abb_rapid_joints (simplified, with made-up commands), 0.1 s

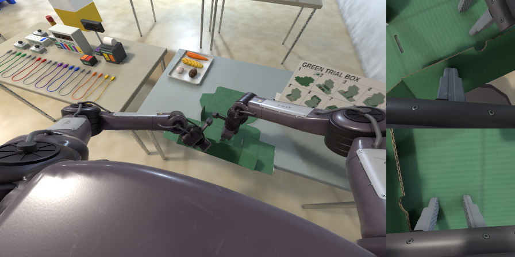R joints 78 10 -117 68 -52 3 61, 503 -17 816, 1 14 -99, 100 -1 0, 39. L joints 43 42 -81 108 -42 -46 94, 424 63 842, 37 -22 -90, -51 -86 0, 0. Torso joints 813. Base. Camera 115 23 1508, 47 16 -87, 32 -95 0
T_ROB_R: MoveAbsJ [78.1,10.1,-116.7,68.0,-51.8,3.0,61.4], v10, fine, tool0;
T_ROB_R: g_MoveTo 38.8;
T_ROB_L: MoveAbsJ [43.2,42.4,-80.8,108.2,-42.2,-46.3,94.3], v10, fine, tool0;
T_ROB_L: g_MoveTo 0.0;
Set_torso [813.5];
Set_base [0.0,0.0,0.0];

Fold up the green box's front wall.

T_ROB_R: MoveAbsJ [77.2,9.9,-117.2,67.5,-51.1,3.0,60.9], v80, fine, tool0;
T_ROB_R: g_MoveTo 40.0;
T_ROB_L: MoveAbsJ [43.1,42.3,-80.6,108.2,-42.3,-46.3,94.4], v20, fine, tool0;
T_ROB_L: g_MoveTo 0.4;
Set_torso [812.5];
Set_base [0.2,0.0,0.0];
